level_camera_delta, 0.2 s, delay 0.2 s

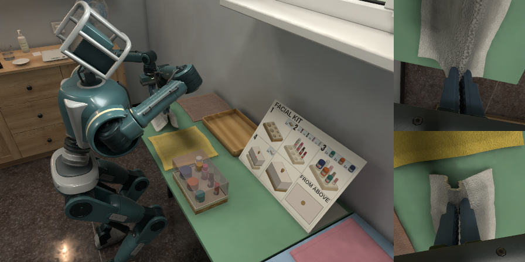R -144 726 1161, -1 100 0, -89 -1 -46, 5. L -232 726 1330, 0 100 0, -89 0 -45, 4. Base. Camera 823, 0 59 81, 100 -1 0

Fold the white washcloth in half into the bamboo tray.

R504468500499500500495 L503469504501500500496 B500500500
